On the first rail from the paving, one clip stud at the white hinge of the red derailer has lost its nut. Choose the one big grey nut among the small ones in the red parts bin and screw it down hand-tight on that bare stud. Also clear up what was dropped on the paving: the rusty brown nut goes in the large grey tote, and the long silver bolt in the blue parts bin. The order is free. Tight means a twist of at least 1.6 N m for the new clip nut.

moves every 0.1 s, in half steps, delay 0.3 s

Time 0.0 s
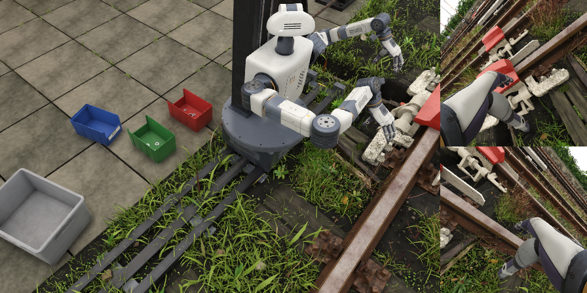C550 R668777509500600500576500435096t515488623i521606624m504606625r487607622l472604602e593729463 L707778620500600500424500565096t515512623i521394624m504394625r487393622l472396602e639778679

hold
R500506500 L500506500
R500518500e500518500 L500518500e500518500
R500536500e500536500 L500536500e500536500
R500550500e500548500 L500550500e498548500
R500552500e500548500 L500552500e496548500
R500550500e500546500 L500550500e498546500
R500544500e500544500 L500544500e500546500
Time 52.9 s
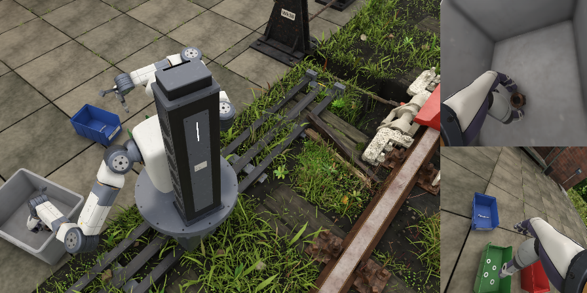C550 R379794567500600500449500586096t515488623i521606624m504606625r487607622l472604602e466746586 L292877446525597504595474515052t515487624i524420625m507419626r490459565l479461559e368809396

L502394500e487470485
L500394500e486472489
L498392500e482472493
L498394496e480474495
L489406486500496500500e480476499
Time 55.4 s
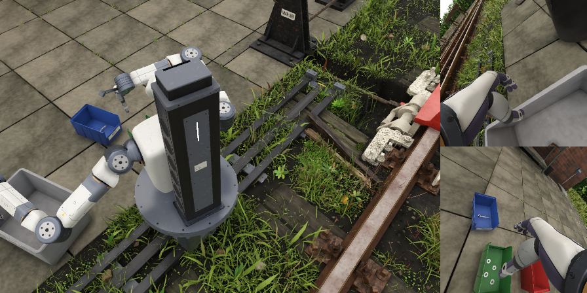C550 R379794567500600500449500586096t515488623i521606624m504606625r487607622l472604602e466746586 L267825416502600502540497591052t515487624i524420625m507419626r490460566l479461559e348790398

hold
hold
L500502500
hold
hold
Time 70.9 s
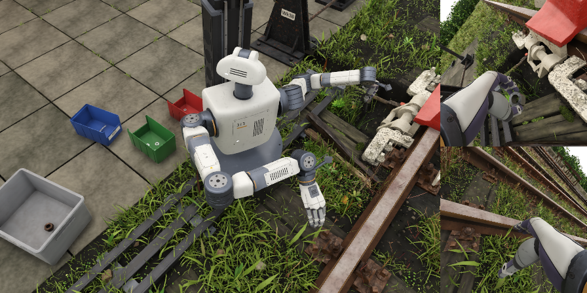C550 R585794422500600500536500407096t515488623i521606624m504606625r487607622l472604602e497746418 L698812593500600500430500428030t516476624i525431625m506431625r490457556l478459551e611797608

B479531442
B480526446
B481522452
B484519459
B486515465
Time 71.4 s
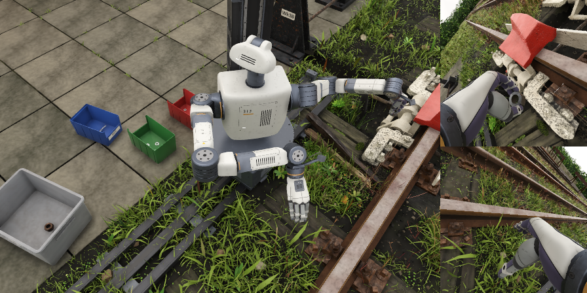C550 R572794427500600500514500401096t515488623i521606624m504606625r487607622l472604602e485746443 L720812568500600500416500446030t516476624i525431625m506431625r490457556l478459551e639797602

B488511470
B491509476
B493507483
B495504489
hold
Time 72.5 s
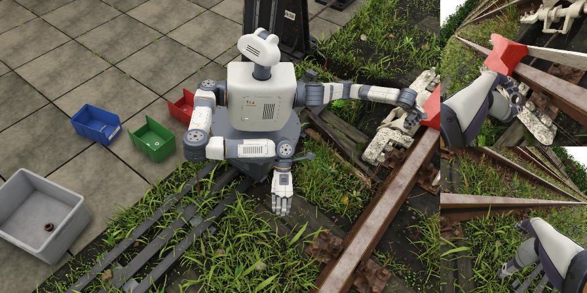C550 R562794432500600500499500400096t515488623i521606624m504606625r487607622l472604602e478746460 L728812550500600500409500458030t516476624i525431625m506431625r490457556l478459551e653797596

L516542497500470500500
L518548497500466500500
L518548499500464500500
L518550499502464500500
L518548499502466500500e517508469
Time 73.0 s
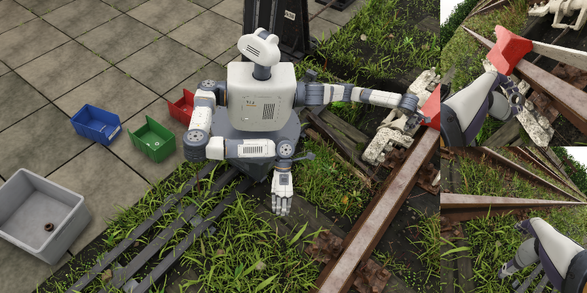C550 R562794432500600500499500400096t515488623i521606624m504606625r487607622l472604602e478746460 L731819550500600500418500443030t516476624i525431625m506431625r490457556l478459551e655800591

L518546497500466500500e517506469
L518546499500466500500
L516542497500470500500
L514536499500474500500
L512528500500480498500
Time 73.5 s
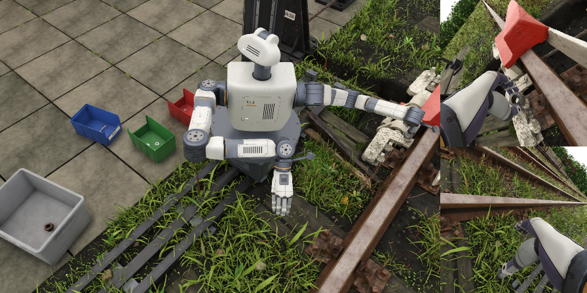C550 R562794432500600500499500400096t515488623i521606624m504606625r487607622l472604602e478745460 L736832550500600500440500420030t516476624i525431625m506431625r490457556l478459551e660803582

L508522500500486498500
L504512500500492500500
hold
Lm499521492
hold
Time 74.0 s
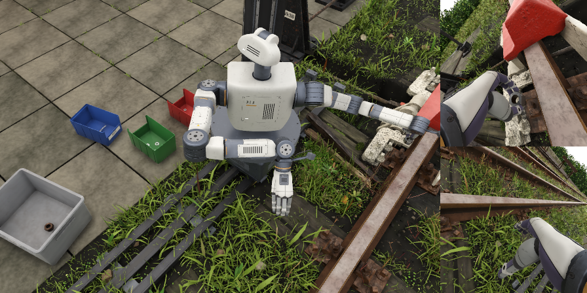C550 R562794432500600500499500400096t515488623i521606624m504606625r487607622l472604602e478746460 L739840550500600500456500410030t516476624i525431625m506431625r490457556l478459551e662805577

hold
L500518500
L500536498
L500548500
L500546500
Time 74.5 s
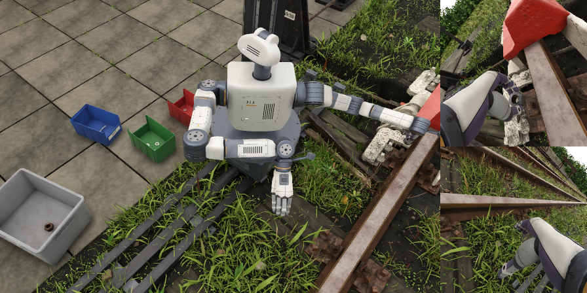C550 R562794432500600500499500400096t515488623i521606624m504606625r487607622l472604602e478746460 L739840550500600500457500410030t516476624i525431625m507430626r490457556l478459551e662805576

L498540500e494508498
L500532500e496504500
L500522500
L500516500
L500510500
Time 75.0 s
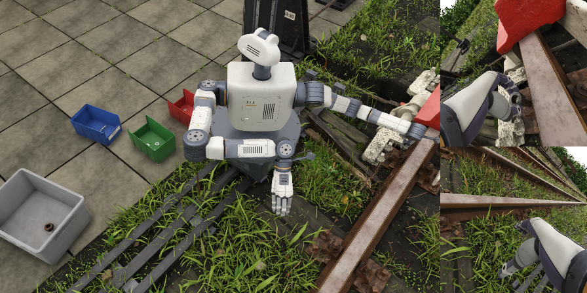C550 R562794432500600500499500400096t515488623i521606624m504606625r487607622l472604602e478745460 L739852550500600500457500410030t516476624i525431625m507430626r490457556l478459551e660808575

L500508500
L500506500
L500506500
hold
hold
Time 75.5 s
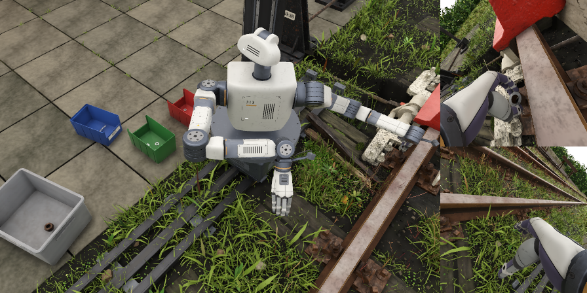C550 R562794432500600500499500400096t515488623i521606624m504606625r487607622l472604602e478746460 L739855550500600500457500410030t516476624i525431625m507430626r490457556l478459551e659809575

hold
L500508500
L500516500
L500524500
L500524500
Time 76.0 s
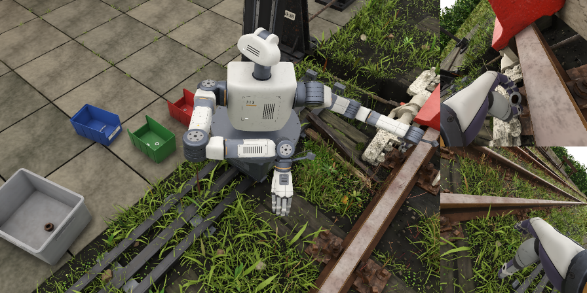C550 R562794432500600500499500400096t515488623i521606624m504606625r487607622l472604602e478745460 L739857550500600500457500410030t516476624i525431625m507430626r490457556l478459551e659809575

L500522500500504500500
L500516500500508500500
L500512500500518500500
L500508500500530500500
L500504500500538500500
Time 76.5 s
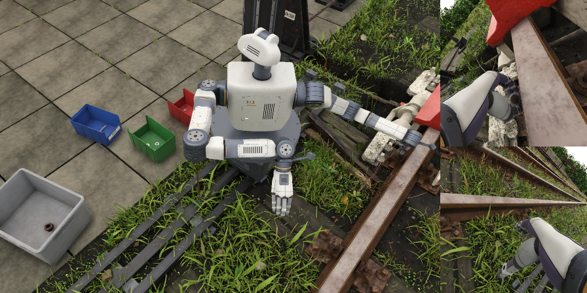C550 R562794432500600500499500400096t515488623i521606624m504606625r487607622l472604602e478745460 L739862550500600500454500411030t516476624i525431625m507430626r490457556l478459551e658811574

L500504502500542500500e484488543
L500504502500544500500
L500504502500544500500
L500504502500544500500
L500504502500542500500
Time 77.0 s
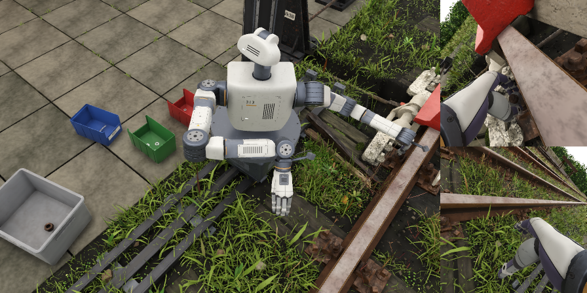C550 R562794432500600500499500400096t515488623i521606624m504606625r487607622l472604602e478745460 L739863550500600500428500430030t516477624i525432625m507431625r490457556l478459551e654809583

L500504502500540500500
L500504502500534500500
L500504502498520500500e495488520
L500504502498508500500
hold
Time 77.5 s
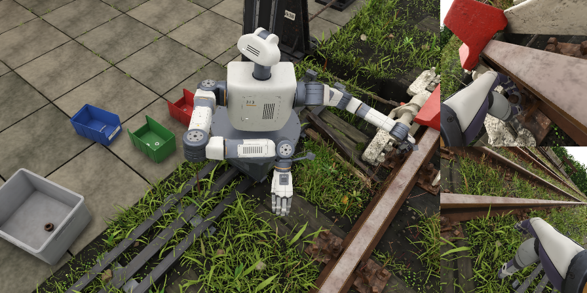C550 R562794432500600500499500400096t515488623i521606624m504606625r487607622l472604602e478745460 L739864550500600501408500460030t516477624i525432625m507431625r490457556l478459551e651806591

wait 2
Lt502476493i497513496m500511496
Lt499500500i500501500m500501500
Lt500502500i500498500m500498500
Lt500503500i501496500m500496500
Lt500509499i500490500m500490500r500501502l500501501
Lt500514500i499485500m499486500r500501504l500502505
Lt499509500i499491500m499491500
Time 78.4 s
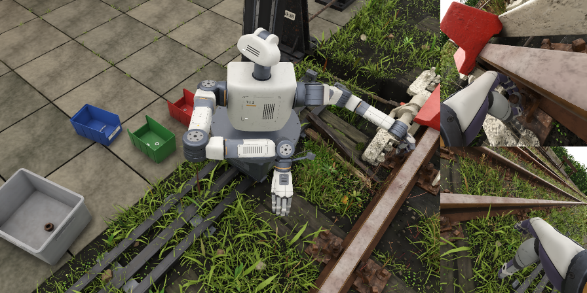C550 R562794432500600500499500400096t515488623i521606624m504606625r487607622l472604602e478746460 L739864550500600500407500464035t516480624i525430625m507429626r490457556l478459551e650805592

Lt499502500i499497500m500497500r500501506
hold
Lt500498500r500501505l501500502
Lr500500502
Lr500500502
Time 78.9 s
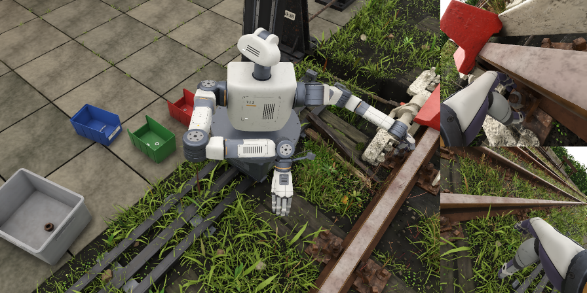C550 R562794432500600500499500400096t515488623i521606624m504606625r487607622l472604602e478746460 L739864550500600500407500464058t515490624i524417625m506417626r490459562l478461556e650805592

L500496500l500500502
L500488500
L498476500l500500502
L496468500500498500500
L492468500498492500500e488516496
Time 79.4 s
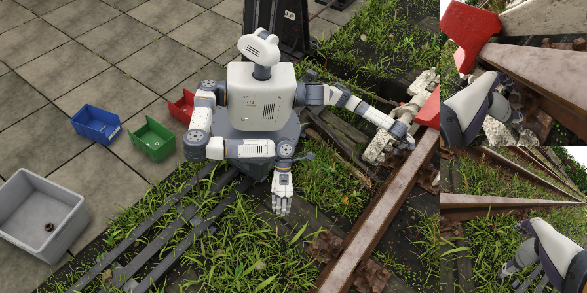C550 R562794432500600500499500400096t515488623i521606624m504606625r487607622l472604602e478746460 L739863550500600500407500464056t515489624i524418625m507417626r490459566l479461558e651804592

L490476502494482498500e482532489
L486486503490476498500
L486490505490474498500
L486490505490476498500
L486494503490478500500
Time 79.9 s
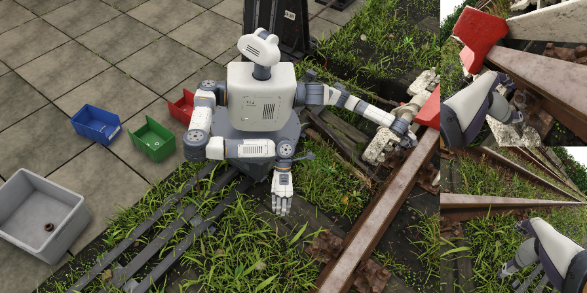C550 R562794432500600500499500400096t515488623i521606624m504606625r487607622l472604602e478746460 L737857550501600497410499456056t515489624i524418625m507417626r490459566l479461560e648808592

L486494503492480500500
L490494502494484500500
L494496502496490500500
hold
hold
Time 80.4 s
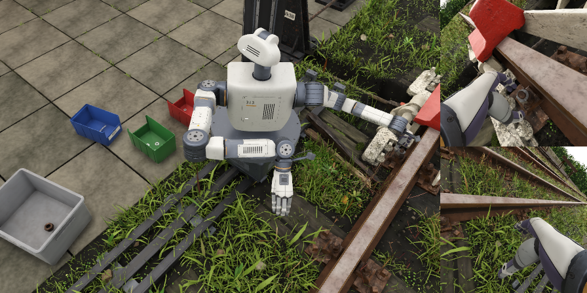C550 R562794432500600500499500400096t515488623i521606624m504606625r487607622l472604602e478746460 L734854550503599489421496439056t515489624i524418625m507417626r490459566l479461560e645812590

L500500498500500500500
hold
Li500499500m500501499
Lt500505501i498493501m499511496
Lt500514501i495485501m498530479
Lt500520499i494481498m499535462
Lt500517498i494485497m501525460
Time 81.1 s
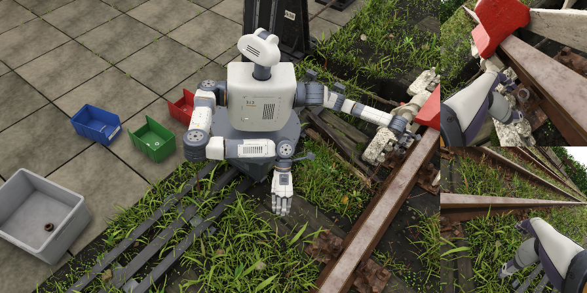C550 R562794432500600500499500400096t515488623i521606624m504606625r487607622l472604602e478746460 L733854550504599488423495437057t515490625i523415626m506421624r490459566l479461560e645812590

Lt500510498
Li498497499m501503490
Lm500501494
Lm500499495
L500504502t500489501i499511501
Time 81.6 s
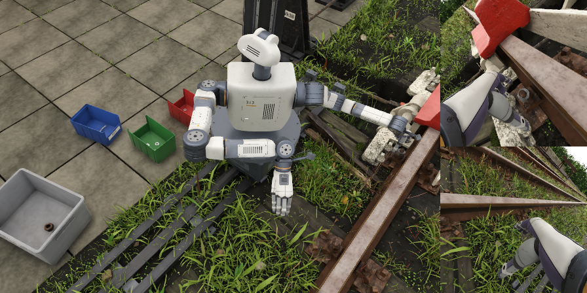C550 R562794432500600500499500400096t515488623i521606624m504606625r487607622l472604602e478746460 L733854550504599488423495437071t515512623i516394624m506457579r490459566l479461560e645812590

L500510502i499510501
L500516502t500487501i500508501
L500520500t500495500i500506500
L500524500t500496501i500506501
L500528500t501487501i501516501m500500498r500500498l500500498
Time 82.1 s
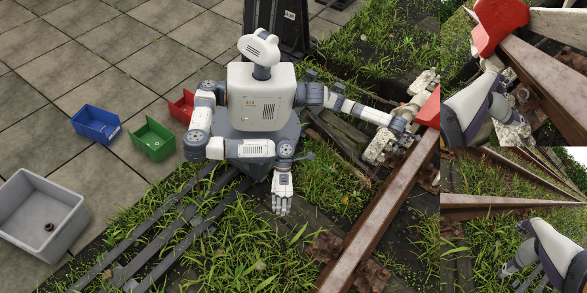C550 R562794432500600500499500400096t515488623i521606624m504606625r487607622l472604602e478746460 L734856551503599488423495437055t515500624i515405625m506456574r490459566l479461560e645812590

L498528500t500494500i500506500m500500499r500500499l500500499
L498526498t500488500i501511500m500500498r500500497l500500498
L500520496t499507499i499492499m500500501r500500501l500500501
L500512496
L498504496i500490499
